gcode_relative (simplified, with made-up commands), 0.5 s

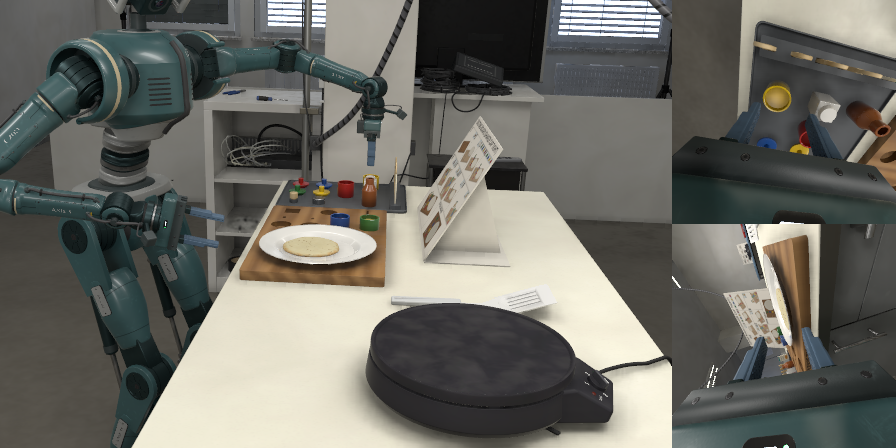R 362 -197 921, 83 51 -23, -20 -12 -97, 50. L 444 511 950, 0 0 -100, 34 -94 0, 63. Base. Camera 1208 -1494 1432, -38 87 -30, 91 41 3

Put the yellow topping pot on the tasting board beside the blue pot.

T2 G91 G1 X-2.4 Y8.7 Z-17.8
